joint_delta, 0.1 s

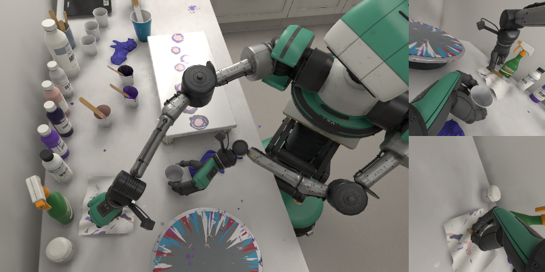R joints 105 35 -99 45 70 -67 29, 714 -407 44, -26 -20 -94, 92 -34 -18, 0, tips 15 38 124, 24 50 125, 6 51 125, -10 43 56, -22 42 51. L joints 73 -10 -88 79 -6 -62 149, 513 -321 57, 30 -83 -47, -94 -34 1, 49, tips 15 -14 124, 21 -78 126, 4 -77 125, -12 -73 121, -27 -90 109. Torso joints 147. Camera 803 -99 901, -47 -23 -85, -54 84 7

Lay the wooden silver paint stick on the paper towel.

R482496501494495516505500t501511496i498493497m500495498r500500500l501499501 L500500500500500500500485t500494499i500504500m500502499r500500500l500500500
